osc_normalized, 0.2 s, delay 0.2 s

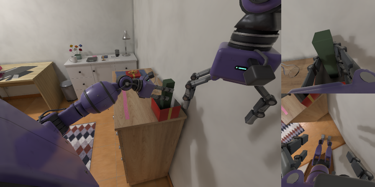R 414 2 315, 0 0 -100, 0 -100 0, 128. L 645 222 166, 70 -60 -39, -65 -76 0, 41. Camera 113 48 531, 69 44 -57, 54 -84 0

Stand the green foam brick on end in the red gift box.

[0.000, 0.000, 0.000, 0.000, 0.000, 0.000, -1.00, 0.000, 0.000, 0.000, 0.000, 0.000, 0.000, -0.27]
